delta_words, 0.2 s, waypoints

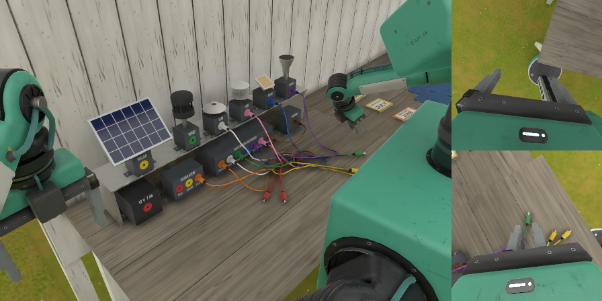R 442 677 1090, 47 86 18, 37 0 -93, 24. L -242 361 317, -1 100 0, 68 1 73, 110. Base. Camera 814, -3 57 82, 100 5 0

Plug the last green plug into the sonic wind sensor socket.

R right 20 down 41 away 11 cw 9 L left 1 away 1 B500500500
